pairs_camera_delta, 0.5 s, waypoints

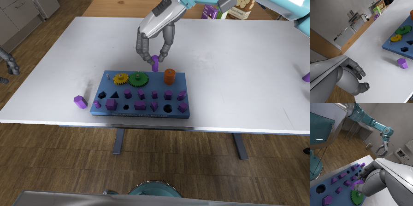R 3 -123 363, 0 55 83, -96 23 -15, 10, tips 15 34 124, 21 59 125, 4 60 125. L -420 -80 375, 0 55 83, -16 82 -55, 20, tips 15 -29 124, 21 -64 125, 4 -65 126. Camera 427, 0 -55 -83

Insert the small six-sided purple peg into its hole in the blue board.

R: position x=-60 y=+35 z=-8 rotation rx=-0.1 ry=-12.5 rz=-18.8 grip=-10 thumb thumb_x=-1 thumb_y=+11 thumb_z=-3 index index_x=+0 index_y=-5 index_z=-1 middle middle_x=+1 middle_y=-6 middle_z=-3 | L: position x=+0 y=+0 z=+0 rotation rx=+0.0 ry=+0.0 rz=-0.1 grip=-1 thumb thumb_x=+0 thumb_y=-1 thumb_z=+0 index index_x=+0 index_y=+1 index_z=+0 middle middle_x=+0 middle_y=+0 middle_z=+0
